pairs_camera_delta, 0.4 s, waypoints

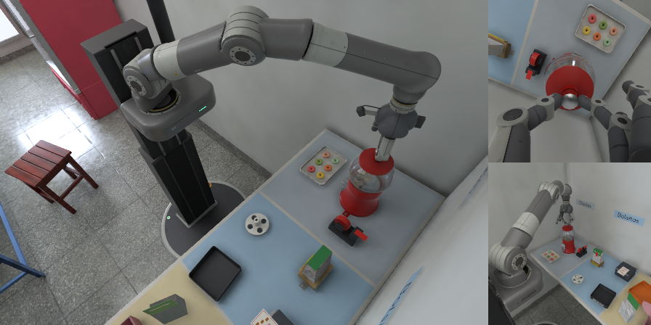R 418 -39 862, 9 60 79, 40 -75 53, 23, tips 0 -24 175, 30 94 176, 0 23 177, -30 95 176. Base. Camera 1012, -10 -60 -79

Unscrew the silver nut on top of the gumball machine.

position x=+0 y=-1 z=-1 rotation rx=-4.5 ry=-27.4 rz=-36.0 grip=-15 thumb thumb_x=+0 thumb_y=+22 thumb_z=-9 index index_x=+0 index_y=+1 index_z=+0 middle middle_x=+0 middle_y=-34 middle_z=-16 ring ring_x=+0 ring_y=+0 ring_z=+0
